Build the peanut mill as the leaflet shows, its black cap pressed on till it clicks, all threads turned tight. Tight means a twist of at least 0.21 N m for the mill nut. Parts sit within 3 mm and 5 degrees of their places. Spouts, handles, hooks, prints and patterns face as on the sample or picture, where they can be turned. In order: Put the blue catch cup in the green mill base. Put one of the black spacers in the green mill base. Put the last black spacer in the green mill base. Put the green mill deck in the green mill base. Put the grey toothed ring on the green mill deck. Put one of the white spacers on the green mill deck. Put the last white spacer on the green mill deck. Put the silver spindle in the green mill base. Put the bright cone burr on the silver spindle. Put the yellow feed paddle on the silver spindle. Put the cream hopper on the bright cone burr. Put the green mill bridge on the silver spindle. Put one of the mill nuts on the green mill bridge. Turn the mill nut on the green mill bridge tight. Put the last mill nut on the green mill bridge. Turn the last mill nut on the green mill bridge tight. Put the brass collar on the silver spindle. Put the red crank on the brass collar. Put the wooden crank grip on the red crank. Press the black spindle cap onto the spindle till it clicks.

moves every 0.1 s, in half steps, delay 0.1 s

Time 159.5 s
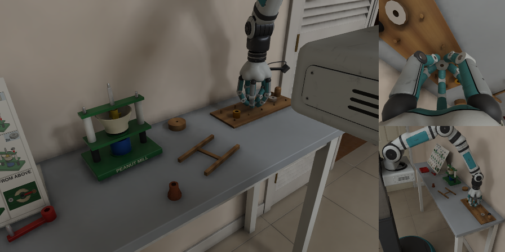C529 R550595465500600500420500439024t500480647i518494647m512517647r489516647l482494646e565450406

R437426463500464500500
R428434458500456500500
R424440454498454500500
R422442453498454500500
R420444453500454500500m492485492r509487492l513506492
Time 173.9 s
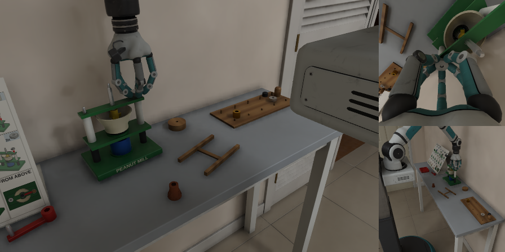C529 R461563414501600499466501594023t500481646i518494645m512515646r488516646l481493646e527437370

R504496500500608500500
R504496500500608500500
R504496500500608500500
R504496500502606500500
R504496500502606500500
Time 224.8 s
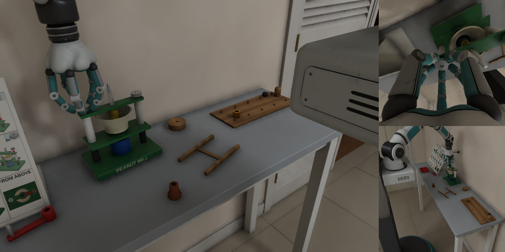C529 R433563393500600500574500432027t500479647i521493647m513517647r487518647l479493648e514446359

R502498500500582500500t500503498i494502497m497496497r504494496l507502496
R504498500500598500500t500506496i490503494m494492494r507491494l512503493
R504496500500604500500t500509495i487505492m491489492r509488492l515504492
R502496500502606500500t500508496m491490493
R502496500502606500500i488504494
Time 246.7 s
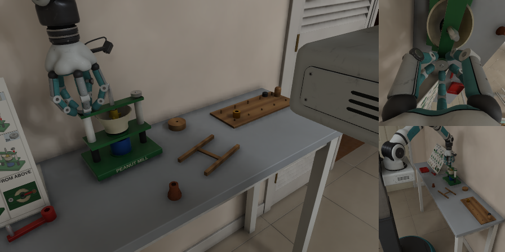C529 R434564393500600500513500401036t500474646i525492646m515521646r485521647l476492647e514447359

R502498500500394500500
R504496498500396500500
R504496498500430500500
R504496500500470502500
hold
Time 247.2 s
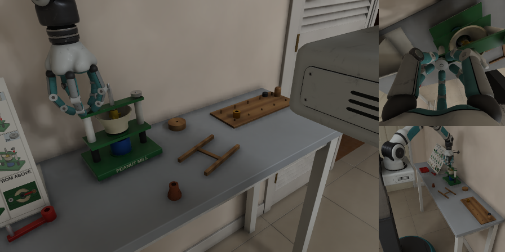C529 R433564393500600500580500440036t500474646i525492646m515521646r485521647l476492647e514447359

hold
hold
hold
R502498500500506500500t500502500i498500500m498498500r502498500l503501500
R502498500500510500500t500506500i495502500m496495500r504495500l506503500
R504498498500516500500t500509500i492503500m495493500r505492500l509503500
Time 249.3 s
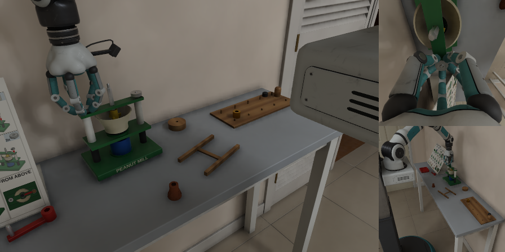C529 R433564393500600500453500412023t500481646i518494646m511515646r489517646l481495647e513447359

R502500500500536500500
R504498500500534500500
R504500500500534500500
R502500500500536500500
R504498500500536500500i483510488r510479488l523504487
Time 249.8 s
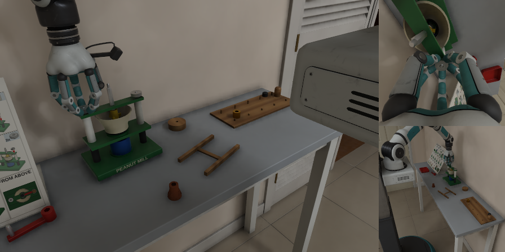C529 R433564393500600500427500432023t500481646i518494646m511515646r489517646l481495647e513447359

R504500500500536500500
R504500500500536500500
R502498502500534500500
R502500502500534500500
R504500502500536500500
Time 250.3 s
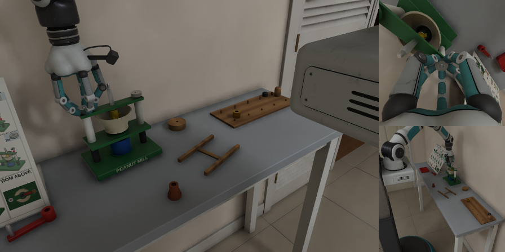C529 R433564393501600500409501459023t500481646i518495646m510516646r488517647l481494647e513447359

R504500502500536500500i482508489l522506487
R504500502500536500500
R504500502500536500500
R504500502500536500500
R504500502498536500500
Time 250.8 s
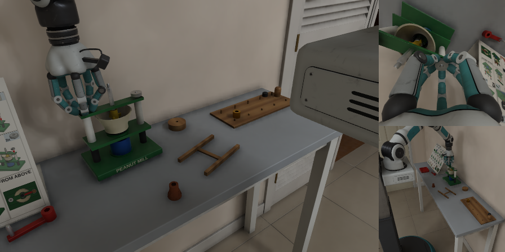C529 R433564393501600500400501491023t500481646i518494646m510516646r488517647l481494647e513447359

R504500502500548502500
R504500502500566502500
R504500502500576500500
R504500502498580500500
R504500502500580500500
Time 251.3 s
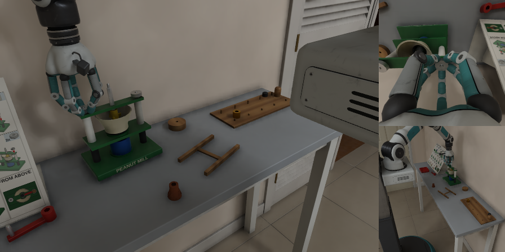C529 R433564393500600500410500545023t500481646i518494646m511515646r488517647l481494647e514447359

R504500502500580500500
R504500500500566500500
R504500502500544500500
R506500501500530500500
R506500499500528500500t499515492i482510488
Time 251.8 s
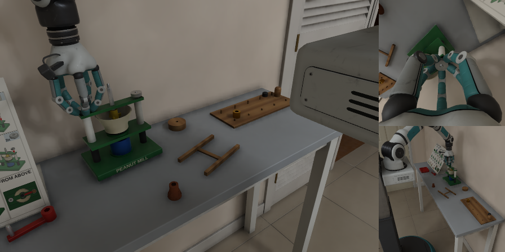C529 R433564393500600500449500586023t500481647i518494646m511515646r488517647l481494647e513447359

R506500499500528502500
R506500499500526502500
R506500499500526500500
R504500500500526500500
R504500500500526500500
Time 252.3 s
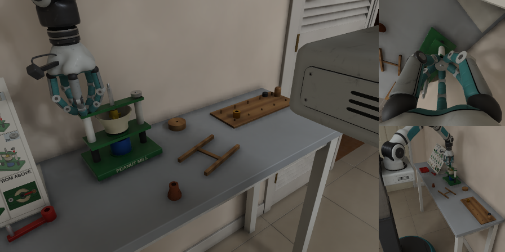C529 R433564393500600500471500596023t500481646i518494646m511515646r488517647l481495647e514447359

R506500499500526500500
R506500499500528500500
R506500499500528500500
R506500499500542500500
R504500500500562500500t499515492i483512488m486485488r510479487l523504487
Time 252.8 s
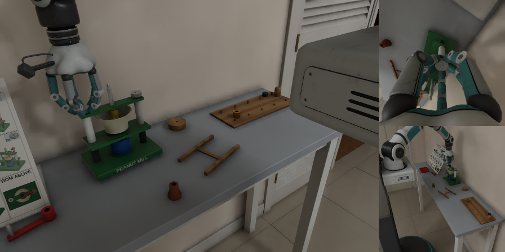C529 R433564393500600500497500600023t500481646i518493646m512515646r488517647l481495647e514447359

R504500500500562500500
R504500500500544502500
R504500502500532502500t499514492r512481487l522502487
R504500502500528500500
R502498500500496500500t499514492i482513487m484485488r513483488l523500487
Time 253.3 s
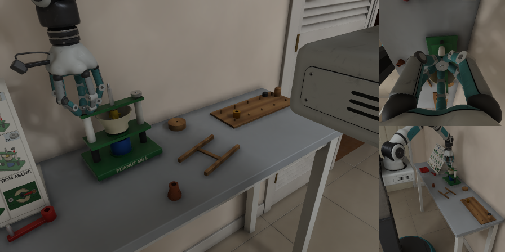C529 R433564393500600500538500592022t500482646i518493646m512515646r487514646l482496647e514447359

hold
hold
Rt499514492r515484488
hold
R504498500500504500500t499514492r516485487
R504498500500518500500
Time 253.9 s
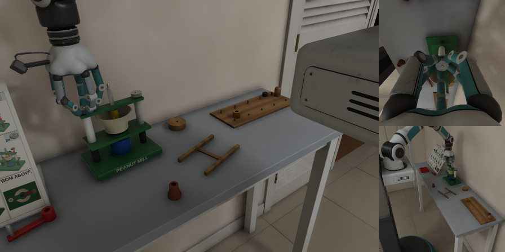C529 R433564393500600500535500594023t500482646i518494646m512516646r486514646l482495647e514447359

R504498500500534500500t499514492r517485487l522500487
R502498500500544502500
R502498500500544502500t499514492i482514487m482486487l523498488
R504498500500500500500
hold
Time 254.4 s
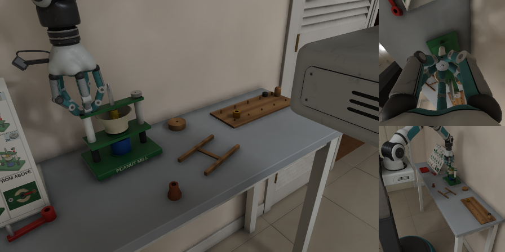C529 R433564393500600500556500583023t500482646i519493646m513515647r488515646l482496646e514447359

Rt499513493i482515487r515484488l522497488
hold
hold
R504498500500504500500t499513493m482486487r517485488l523497488
R504498500500520500500
R504498500500536500500
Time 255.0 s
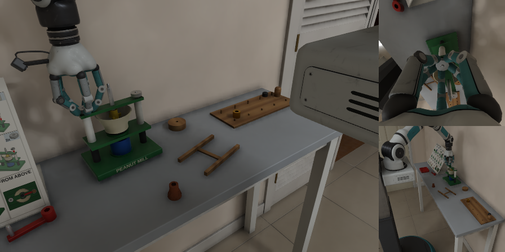C529 R433564392500600500557500582023t500482646i519493646m512516647r488516647l482495647e514447359

R504498500500544500500
R502498500500544502500
R504498500500484500500t499513493m480487487l523496488
hold
Rt499514492i480505487m479487486r514486488l522497488
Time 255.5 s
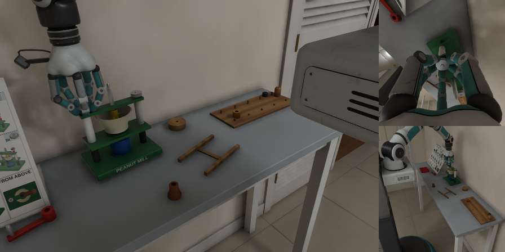C529 R433564393500600500563500578022t500481646i520502645m512516646r488515647l483493647e514447359

Rt499514492i480501489m481486486r517487488l522499488
Rt499514492i480499489l522500488
R502496498t500508496i490500495m491492494r509493494l511500494
R502492498t500501500i500501500m501500500r500500501l501500500
Rt500499500i500501500r500501500l500499500
Ri500501500m500501500l500499500
Rt500499499i500500499r500500499l500499499
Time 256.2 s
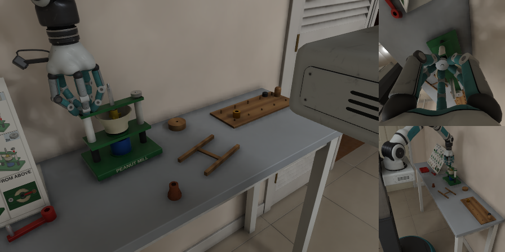C529 R433564392500600500563500577027t500479647i522502646m513518647r487517647l481493647e514447359

Ri501499499m500500499r500500499l499499499
Rt500496500i504497499m502503499r497504499l495498499
R504496500t500492500i509493500m505507499r495508499l490497499
R504486500t500491500i508491501m506508500r494509499l491498500
R504468500t500494500i504492501m504505500r497506500
R515444507500496500500i501495502
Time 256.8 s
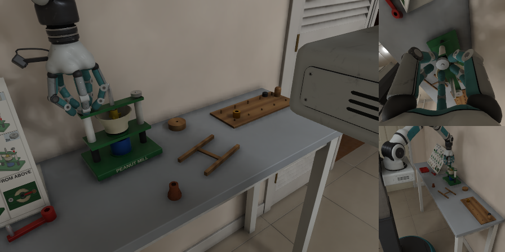C529 R433562392500600500563500577044t500471646i529495645m517525646r482524646l472490646e515445359

R532426517500492500500i500497501
R555430531500486500500
R580452545500478500500
R595478554500474500500
R599498558500474500500
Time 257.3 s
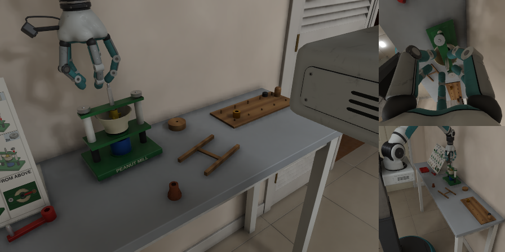C529 R446547400500600500553500585046t500469646i530491647m518525646r482525646l471490646e526431361

R599512558500474500500
R597518558500474498500
R597524556500474498500
R597528556500474500500
R597532556500474500500
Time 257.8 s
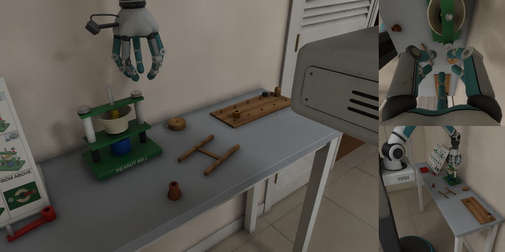C529 R472552416500600500531500595047t500469646i529491647m518526646r482525646l471490646e537426368

R595534556500474500500
R593538554500474500500
R593542552500474500500
R593544552502474498500
R591546552502474498500
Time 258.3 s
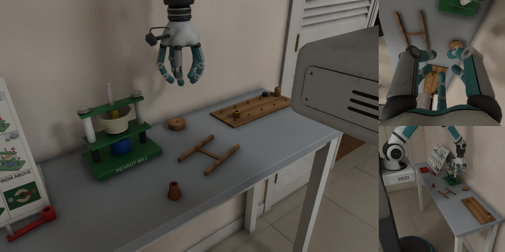C529 R497563430499600499507501600047t500469646i529491647m518526646r482525646l471490646e545427378

R589548553500474500500
R589550553500474500500
R587552551502474500500
R584558549502474500500
R582564547500476500500
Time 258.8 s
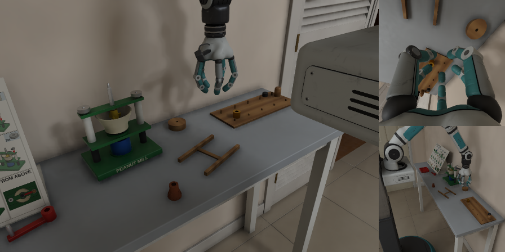C529 R520577444500600499483501599047t500469646i529491647m518526646r482525646l471490646e552435391

R578570545500478500500
R561568535502484500500
R538562521
R519542508
R508518499
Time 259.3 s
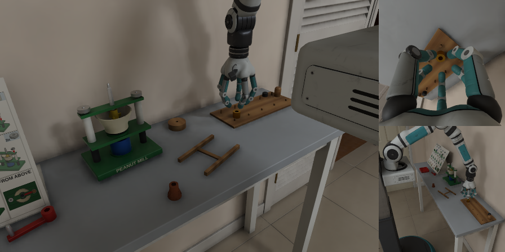C529 R535594453500600499469501595047t500469646i529491647m518526646r482525646l471490646e557447401

R502502500
R500498500500500500500
hold
hold
R502498498
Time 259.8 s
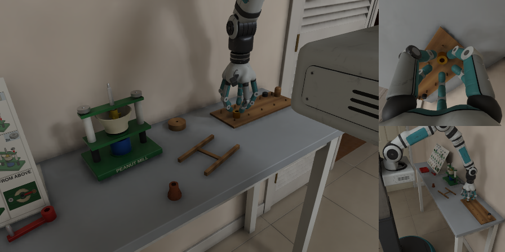C529 R535596454500600499469500595047t500469646i529491647m518526646r482525646l471490646e556448402

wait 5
R500498498
hold
hold
hold
R502512498t500503500i497501500m499498500r501498500l503501500
R502526498t500506500i493502500m497495500r503495500l506502500
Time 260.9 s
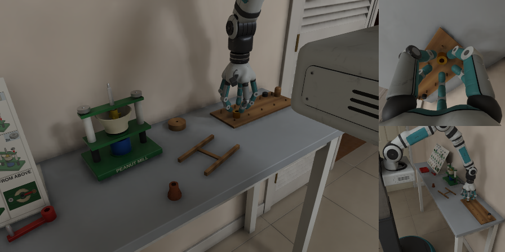C529 R535596454500600500469500595046t500469646i529491647m518525646r482525646l471490646e556448402

R502528498t500509500i490503500m495493500r505493500l509503500
R502522500t500511500i489503500m494491500r507491500l511504500
Rt500511500i489504500m493491500r507491500l511504500
R502502498t500504500i494502500m493491500r506491500l505502500
Rt500499500i499500499m497496500r500500499l501500500
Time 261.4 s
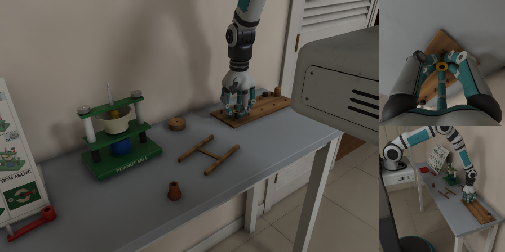C529 R535601453500600499469501595023t500482647i518494648m512516647r488516647l482494647e556452404

Rt500503498i494502497m498497498r503496497l505502497
Rt500508496i490504494m496495495r506493494l510504494
Rt500511495i486506492m494491493r509489493l514505492
Rm493491493
Ri487505493
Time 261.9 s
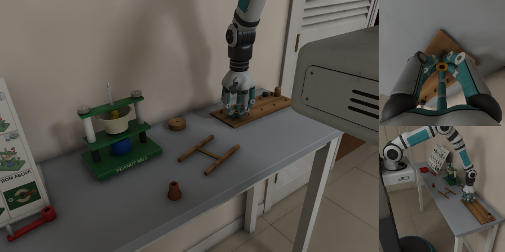C529 R535602453500600499469500595021t500483646i517494647m511515646r489516646l483495646e556452404

Rl513503493
hold
hold
R500480498
R496458496
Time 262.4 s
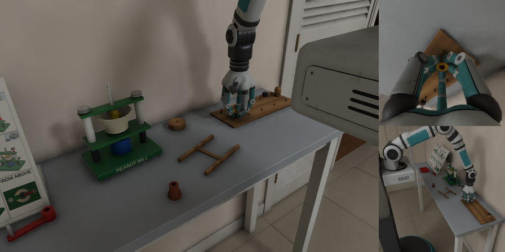C529 R535600453500600499469500595021t500483646i516494647m511515646r489516646l483495646e556451403

R479436486
R460424473
R441420465
R432426460m493490494l513502493
R428432456
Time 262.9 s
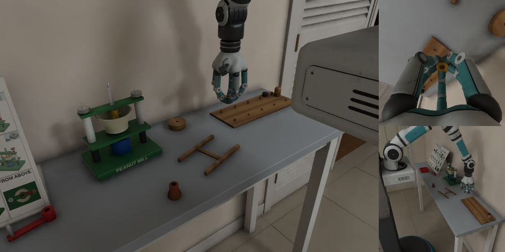C529 R523582447500600500469500595021t500483646i516494647m511515646r489516646l483495646e552437393

R426434456
R424436454
R424438454
R422440453
R422442453
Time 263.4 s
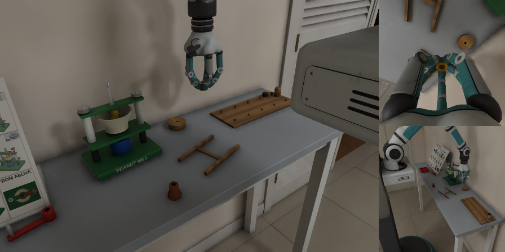C529 R502565435500600500469500595020t500483646i516494647m511515646r489516646l483495646e546428380

R420444453
R419446451
R419448451
R419450451
R418452451
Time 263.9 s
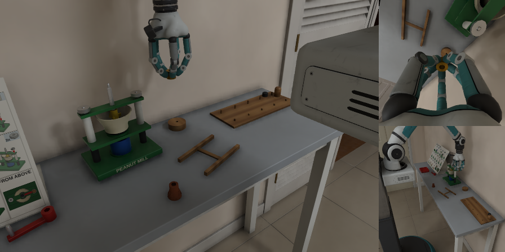C529 R480552422500600500469500595020t500483646i516494647m511515646r489516646l483495646e540425369

R416454451
R415458449
R413462449
R413472447
R418486451
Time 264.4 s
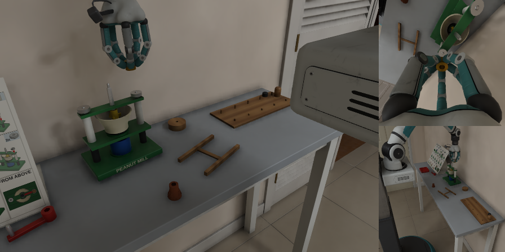C529 R456542408500600500469500595020t500483646i516494647m511515646r489516646l483495646e531427362

R443508465l513501494
R470526480
R491530493
R502522498
hold
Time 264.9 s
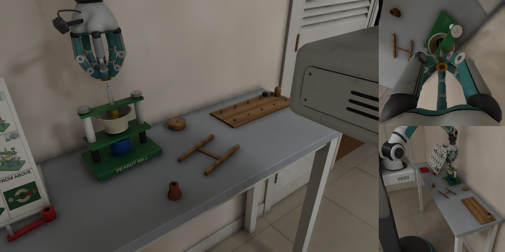C529 R447547403500600499469501595020t500483646i516494647m511515646r489515646l483494647e525433362

R504500500
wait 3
R504498500
hold
hold
R504496500
R506498501
R506502501i488505493m494490494r507489493l514502493
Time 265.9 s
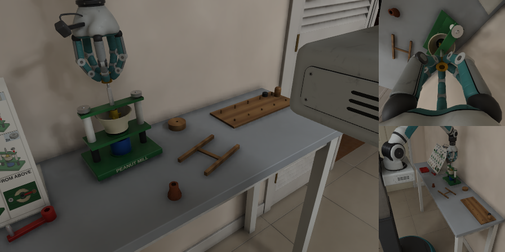C529 R447548403500600499469500595020t500483646i516494647m511515646r489515646l483494647e525433362

R506506499
R504508500
R504508500
R504508500
R504510500
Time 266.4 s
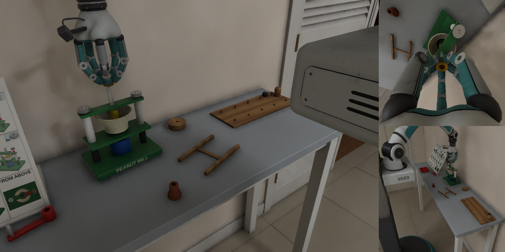C529 R448550403500600499469501595020t500483646i517494647m511515646r488515646l483494647e524434362

R502510500
R502510500
R504506498
R504502498
hold
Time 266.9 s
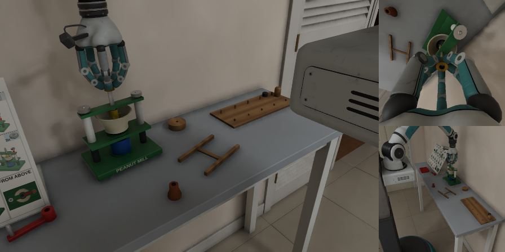C529 R447553403500600499469500595020t500483646i517494647m511515646r488515646l483494647e524435363

hold
R504520500
R504542500t499509495i488505494r508490494
R502546500
R502534500
R504518500
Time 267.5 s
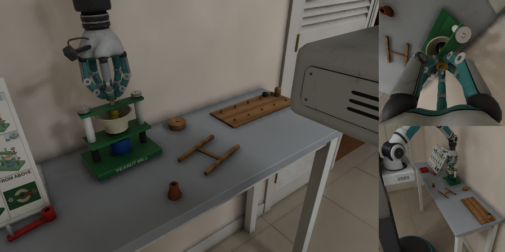C529 R447561404500600499469501595020t500483646i517494647m511515646r489515646l483494647e521440364

hold
hold
hold
Rt500505498i494503497m497495497r504495497l507501497
R502494500t500501500i499500500m500499500r500499500l501500500
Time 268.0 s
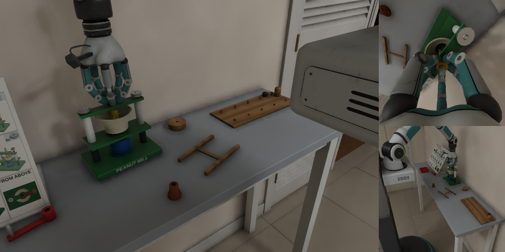C529 R447563404500600499469500595021t500483646i517494647m511515646r489515646l483494647e521440364

Rt500499500i501500500m500501500r500501500l499500500
Rm500501500r500501500
Rt500499499i501500499m500501499r500501499l500500499
Rm501501499r499501499l499499499
Rt500495499i505498499m503504499r497504499l495498499
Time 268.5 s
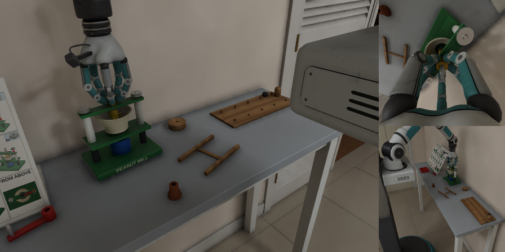C529 R447562404500600499469500595025t500481646i519494647m512517646r488517646l482494647e521440364

R504494500t500492500i509497500m505507500r495506500l492497500
R504480498t500490500i510497500m506508501r494507500l490497500
R504460498t500493501i507498500m504505501r496505501
R502432498l496499500
R499418492r500501500
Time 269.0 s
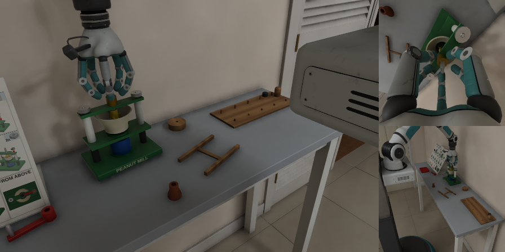C529 R447555403500600500469500595045t500470647i529490647m518524646r482525647l471491646e523436363

R485438465500494500500
R470476432500490500500
R461514415500488500500
R461540415500486500500
R463552419500484500500
